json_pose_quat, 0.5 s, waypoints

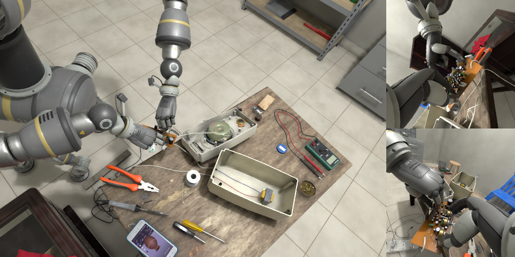R 567 -201 134, 8 34 -94, 98 -21 1, 59, tips 12 5 105, 21 77 105, 5 76 106, -8 36 48, -18 34 43. L 608 -155 125, 23 -33 -91, 17 94 -30, 0, tips 13 -32 105, 14 -48 106, 5 -38 53, -8 -36 47, -18 -35 43. Camera 669 -588 853, 4 53 -85, 98 13 12
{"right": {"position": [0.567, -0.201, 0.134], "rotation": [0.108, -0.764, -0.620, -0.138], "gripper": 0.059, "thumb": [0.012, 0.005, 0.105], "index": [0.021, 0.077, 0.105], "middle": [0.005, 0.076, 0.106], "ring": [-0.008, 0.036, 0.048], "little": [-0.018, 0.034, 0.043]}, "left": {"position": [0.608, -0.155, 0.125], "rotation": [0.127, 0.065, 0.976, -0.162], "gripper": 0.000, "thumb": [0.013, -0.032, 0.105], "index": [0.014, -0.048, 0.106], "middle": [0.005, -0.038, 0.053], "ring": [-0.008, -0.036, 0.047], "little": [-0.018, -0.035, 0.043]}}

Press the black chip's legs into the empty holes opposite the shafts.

{"right": {"position": [0.567, -0.201, 0.135], "rotation": [0.108, -0.764, -0.621, -0.139], "gripper": 0.044, "thumb": [0.015, 0.038, 0.098], "index": [0.019, 0.060, 0.104], "middle": [0.005, 0.059, 0.103], "ring": [-0.008, 0.035, 0.048]}, "left": {"gripper": 0.007, "thumb": [0.013, -0.026, 0.104], "index": [0.013, -0.054, 0.105], "middle": [0.005, -0.037, 0.059], "ring": [-0.008, -0.034, 0.052], "little": [-0.018, -0.033, 0.048]}}
